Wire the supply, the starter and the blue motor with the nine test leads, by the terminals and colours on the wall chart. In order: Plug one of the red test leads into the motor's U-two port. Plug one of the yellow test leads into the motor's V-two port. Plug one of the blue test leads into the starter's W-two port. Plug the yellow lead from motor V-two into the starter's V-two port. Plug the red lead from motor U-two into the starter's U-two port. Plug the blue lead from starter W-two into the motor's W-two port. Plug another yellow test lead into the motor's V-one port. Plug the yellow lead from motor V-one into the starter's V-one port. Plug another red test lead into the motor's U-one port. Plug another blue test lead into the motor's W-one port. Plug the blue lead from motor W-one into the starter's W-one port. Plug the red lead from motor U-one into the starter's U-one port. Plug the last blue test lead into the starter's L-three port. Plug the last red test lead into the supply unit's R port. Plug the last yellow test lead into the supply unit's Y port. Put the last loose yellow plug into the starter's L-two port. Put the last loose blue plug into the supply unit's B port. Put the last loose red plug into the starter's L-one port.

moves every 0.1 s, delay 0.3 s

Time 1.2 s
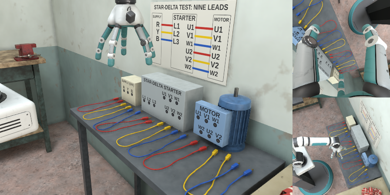C521 R485534435500600500426500568158t500410647i585472647m553573647r447573647l415472647e401438389

R503500498501507498500t500503500i497501500m498497500r502497500l503501500
R506501498502514497500t500507500i493502500m496494500r504494500l507502500
R508501498503518496500t500510500i491503500m494492500r506492500l509503500
R509502498504521495500t500511500i490503500m494492500r506492500l510503500
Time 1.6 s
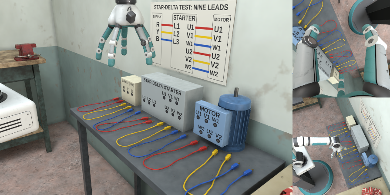C521 R485534435500600500427500568158t500410647i585472647m553573647r447573647l415472647e401438389

R510503497505524495500t500509500i490503500m494492500r506492500l510503500
R511504497505526495500t500506500i490504500m494491500r506491500l510503500
R512506497506528495500t500505500i490504500m494491500r506491500l510504500
R513507497507529495500t500505500i490504500m494491500r506491500l510504500
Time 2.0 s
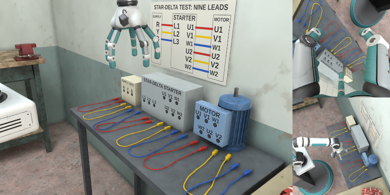C521 R489536434507600504450500586140t500422647i574476647m546563647r454563647l426476647e400438388

R514507496508531495500t500506500i490503500m493491500r507491500l510504500
R515508496509533496500t500507500i489503500m493491500r507491500l511503500
R515510497510534497500t500508500i489503500m493491500r507491500l511503500
R516512497511535497500t500509500i489503500m493491500r507491500l511503500
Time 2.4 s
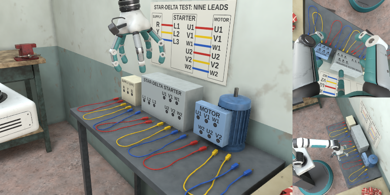C521 R495538433517598508490494599119t500429647i563480647m539553647r461553647l437480647e399438388

R517513497512536497500t500509500i489504500m493491500r507491500l511504500
R517513496513537497500t500509500i489504500m493490500r507490500l511504500
R518514496514538498500t500509500i489504500m493490500r507490500l511504500
R518516496516538499500t500509500i488504500m493490500r507490500l512504500
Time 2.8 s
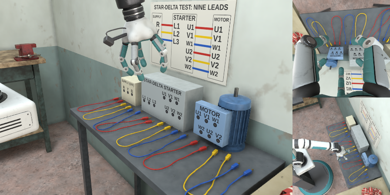C521 R502543432526596512539478589095t500439647i550483647m531543647r469543647l450483647e401438389

R518517497517538499500t500510500i488504500m493490500r507490500l512504500
R518518496517539499500t500511500i488504500m493490500r507490500l512504500
R519518496518538499500t500512499i488504499m493490499r507490499l512504499
R519519496519537500500t500512499i494502499m496495499r504495499l506502499
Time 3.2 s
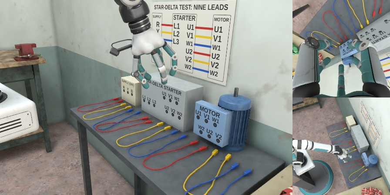C521 R510550431536592515579462548070t500450647i538488647m523532647r477532647l462488647e406439390

R518520497520537500500t500511500i494502500m496495500r504495500l506502500
R518520497520537500500t500511500i496501500l504501500
R518521496521536501500t500511500m498497500r502497500
R519521496522536501500t500507497i489503495m493490495r507490495l511503495
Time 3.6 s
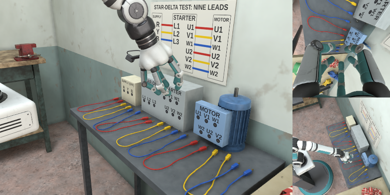C521 R519558430545588516589457487045t500464646i526492646m516522646r484522646l474492646e414440393

R519522496523535500500t500501500i499500500m499499500r501499500l501500500
R518522497523534500500t500501500
R517522496523533501500t500505498i494502497m497495497r503495497l506502497
R517522496523531501500t500515493i481506489m489484489r511484489l519506489
